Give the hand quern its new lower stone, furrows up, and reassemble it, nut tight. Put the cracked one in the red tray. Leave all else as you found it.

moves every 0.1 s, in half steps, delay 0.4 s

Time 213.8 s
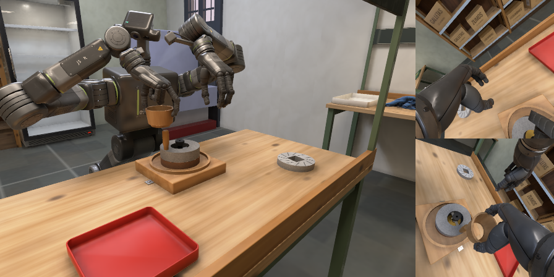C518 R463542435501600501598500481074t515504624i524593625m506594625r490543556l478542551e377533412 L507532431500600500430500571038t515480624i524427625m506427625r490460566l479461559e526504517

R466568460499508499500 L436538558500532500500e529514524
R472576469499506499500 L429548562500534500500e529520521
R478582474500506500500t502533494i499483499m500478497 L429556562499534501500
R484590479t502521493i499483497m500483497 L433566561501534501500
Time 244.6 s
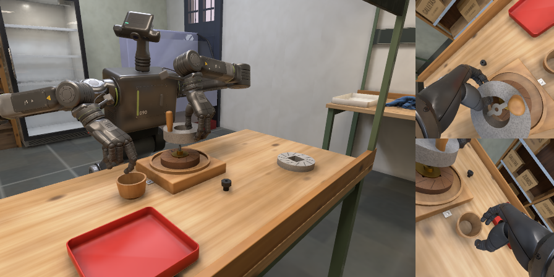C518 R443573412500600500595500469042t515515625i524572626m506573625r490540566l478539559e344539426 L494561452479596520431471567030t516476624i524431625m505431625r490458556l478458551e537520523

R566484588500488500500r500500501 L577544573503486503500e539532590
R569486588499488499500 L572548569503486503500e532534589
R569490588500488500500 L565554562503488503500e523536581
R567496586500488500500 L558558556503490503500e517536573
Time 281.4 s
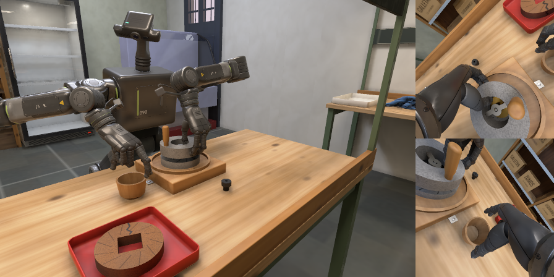C518 R447579416500600500595500468096t515489623i524605625m506606626r490541566l479539560e347542425 L488574446479596520433471568030t515475624i524431625m506430625r490457556l478458551e530513517

L500500503
hold
hold
hold
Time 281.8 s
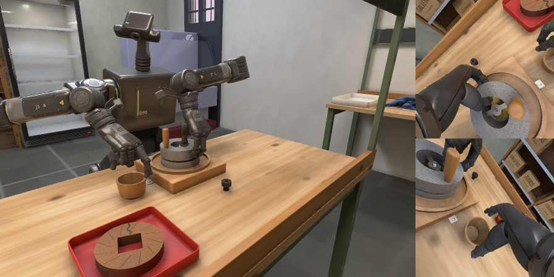C518 R447578416500600500595500468096t515489623i524605625m506606626r490541566l479539560e347542425 L488576446479596520433471568030t515475624i524431625m506430625r490457556l478458551e530514517

hold
L502494504
L503494506
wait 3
L499498504499500499500t500481495i499510498m500510497
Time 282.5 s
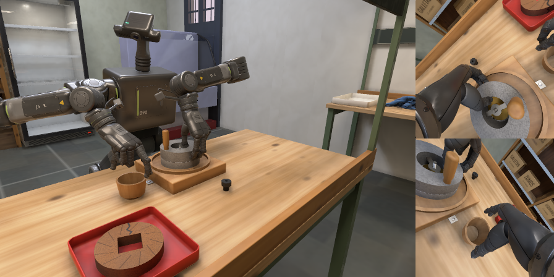C518 R447579416500600500595500468096t515489623i524605625m506606626r490541566l479539560e347542425 L488576446480596519433472569030t515475624i524431625m506430625r490457556l478458551e531514517

L499496504t499500500i500501500m500501500
Lt500501500i500499500m500499500
Lt500501500i500499500m500498500
L500498503t500501500i500498500m500498500
L500496503t500502500i500498500m500497500
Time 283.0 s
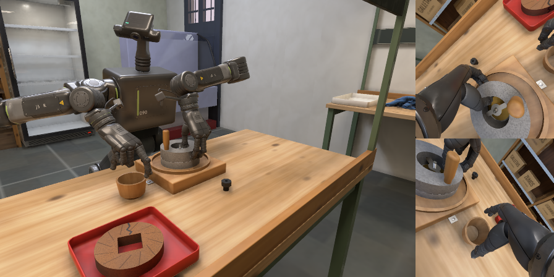C518 R447578416500600500595500468096t515489623i524605625m506606626r490541566l479539560e347542425 L488576446481596518432474569030t515476624i524430626m506430625r490457556l478458551e531514517

L500484503t500509500i500492500m500492500r500500503l500501503
L500468503t500507500i500494500m500495500r500501504
L500456503t500504500i500497500r500503504l501502506
L501450501r500502505l500501503
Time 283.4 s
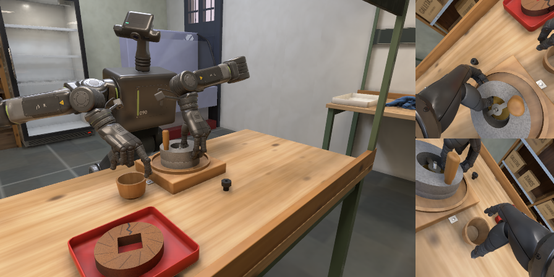C518 R447578416500600500595500468096t515489623i524605625m506606626r490541566l479539560e347542425 L488576447480596518433473569036t515478624i524428626m506428626r490457556l478458551e531514517

L507458498499496499500t500499500r500501505l501502503
L515470492497490497500r500500504l501501503
L526486483497484494500
L536496476497478492500t500497500i500503500m501503500r500500502l500500502e484490488
